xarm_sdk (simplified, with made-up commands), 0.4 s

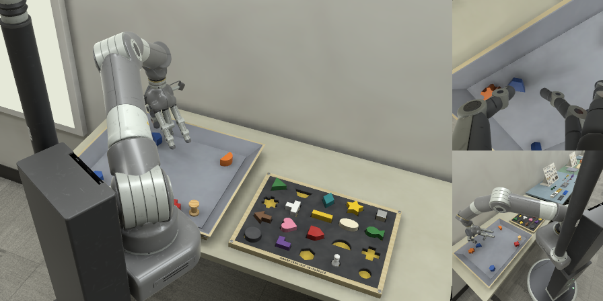R 485 542 887, 0 -4 -100, -11 -99 4, 49, tips 0 -37 176, 30 124 157, 0 35 178, -30 124 157. Base. Camera -369 -734 2042, 52 57 -64, 75 -66 2
arm.set_servo_cartesian([485.0, 541.6, 886.9, 177.5, -0.3, -6.2])
arm.set_gripper_position(276)
arm.move_thumb(0.0, -37.4, 175.7)
arm.move_index(30.3, 124.4, 157.2)
arm.move_middle(0.0, 35.3, 178.0)
arm.move_ring(-30.3, 124.3, 157.2)
base.move(0.0, 0.0, 0.0)

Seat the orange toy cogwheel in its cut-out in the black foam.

arm.set_servo_cartesian([460.8, 628.2, 883.2, 177.7, -0.1, 1.4])
arm.set_gripper_position(278)
arm.move_thumb(0.0, -37.2, 175.6)
arm.move_index(30.3, 124.3, 157.8)
arm.move_middle(0.0, 36.1, 177.9)
arm.move_ring(-30.3, 124.3, 157.8)
